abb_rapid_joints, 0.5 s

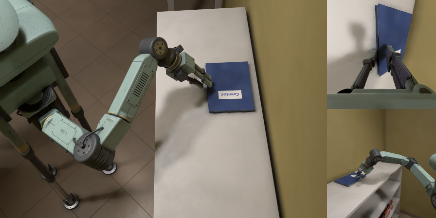R joints 4 110 -68 105 -100 86 -29, 591 457 41, 45 45 -77, 54 54 64, 25. Torso joints 570. Camera 1079 -112 1079, -42 32 -85, 70 71 -8
MoveAbsJ [3.8,109.8,-67.6,105.5,-99.5,85.7,-29.4], vmax, fine, tool0;
g_MoveTo 25.0;
Set_torso [570.4];

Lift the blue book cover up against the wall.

MoveAbsJ [3.0,108.9,-69.3,104.5,-100.8,84.5,-29.6], vmax, fine, tool0;
